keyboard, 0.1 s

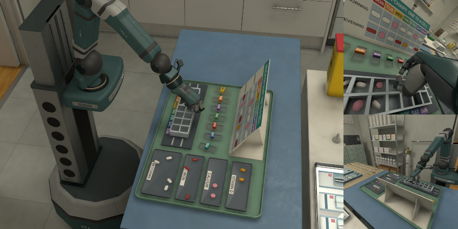R 47 1231 1264, 15 99 8, 73 -5 -68, 0, tips 18 34 107, 19 54 108, 6 45 64. Base. Camera 1275, -2 70 71, 100 3 0

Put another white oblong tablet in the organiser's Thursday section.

> a5 f3 w4 i1 x1
